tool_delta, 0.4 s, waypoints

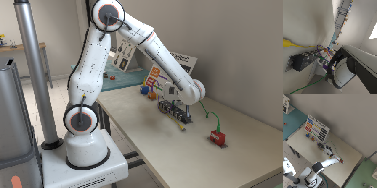R 187 414 1058, 49 36 80, -86 3 52, 0, tips 24 53 155, 27 74 157, 9 62 100, -14 58 89, -30 56 81. Base. Camera 529, -2 35 94, 100 4 0

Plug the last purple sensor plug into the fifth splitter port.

R510505505502497502500t501505498i501496498m500500500r500500500l501500500 B500500500
